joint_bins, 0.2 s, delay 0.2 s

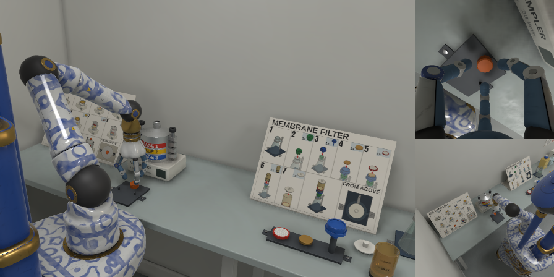R joints -93 41 -75 125 50 55 44, 365 193 49, 1 0 -100, 54 -84 1, 48, tips 0 -32 146, 28 16 146, -28 16 146. Torso joints 437. Base. Camera -411 -763 724, 72 58 -39, 64 -77 4

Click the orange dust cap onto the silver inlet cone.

133 131 136 129 134 123 124 57 128 131 127 125 126 127 131 126 127 128 128 128 128
